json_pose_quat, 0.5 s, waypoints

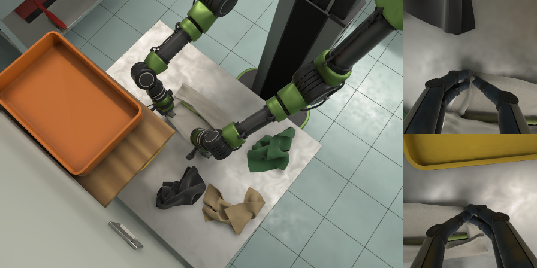R 471 -208 863, 0 -2 -100, 0 -100 2, 0, tips 0 -6 145, 12 3 146, -12 4 147. L 483 -8 837, 0 2 -100, 0 -100 -2, 4, tips 0 13 146, 12 -10 147, -12 -7 147. Base. Camera 729 210 2141, -21 -19 -96, -66 75 0
{"right": {"position": [0.471, -0.208, 0.863], "rotation": [0.012, 1.000, 0.002, 0.000], "gripper": 0.000, "thumb": [0.000, -0.006, 0.145], "index": [0.012, 0.003, 0.146], "middle": [-0.012, 0.004, 0.147]}, "left": {"position": [0.483, -0.008, 0.837], "rotation": [0.011, -1.000, -0.001, -0.002], "gripper": 0.004, "thumb": [0.000, 0.013, 0.146], "index": [0.012, -0.010, 0.147], "middle": [-0.012, -0.007, 0.147]}, "base": [0.000, 0.000, 0.000]}

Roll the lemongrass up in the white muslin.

{"right": {"rotation": [0.013, 1.000, 0.002, 0.000], "thumb": [0.000, 0.019, 0.130], "index": [0.012, -0.016, 0.136], "middle": [-0.012, -0.016, 0.136]}, "left": {"position": [0.482, -0.010, 0.835], "rotation": [0.013, -1.000, -0.001, -0.001], "gripper": 0.000, "thumb": [0.000, 0.005, 0.146], "index": [0.012, -0.001, 0.147], "middle": [-0.012, -0.001, 0.147]}}
